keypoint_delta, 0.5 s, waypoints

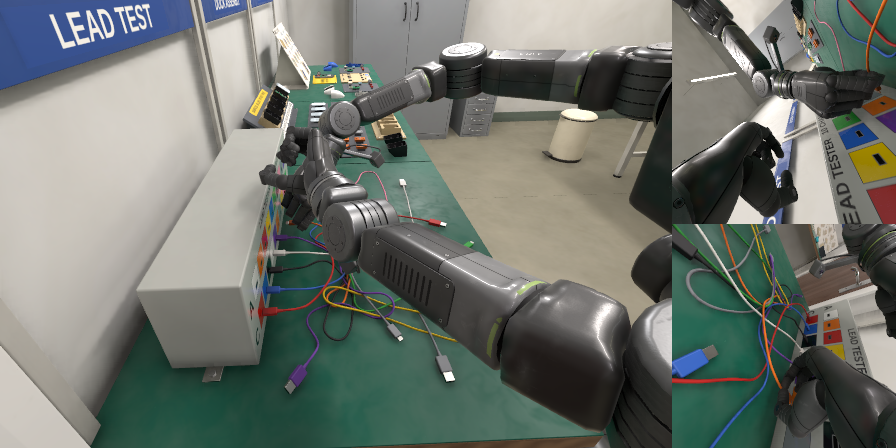R -82 404 588, -46 89 4, -8 0 -100, 0, tips 18 38 107, 19 50 108, 7 44 65, -10 42 58, -22 41 53. L -108 224 511, -91 -2 42, -41 22 -88, 10, tips 18 -29 106, 17 -65 108, 6 -43 74, -10 -41 66, -22 -39 60. Base. Camera 431, -1 56 83, 100 2 0

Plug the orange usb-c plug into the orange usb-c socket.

R497500499496500492499500492t500504498i501496498m500500500r500500500l500500500 L500500500502499504498501496t500501500i500501500m500500500r500500500l500500500 B500500500
